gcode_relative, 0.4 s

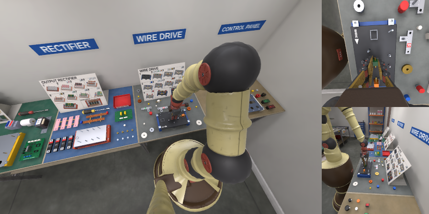R 389 -9 930, 0 0 -100, 100 -2 0, 15. Base. Camera 40 176 1730, 50 -12 -86, -23 -97 0

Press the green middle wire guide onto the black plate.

G91 G1 X-0.7 Y-0.1 Z-10.2 A0.0 B0.0 C0.0 S8.1
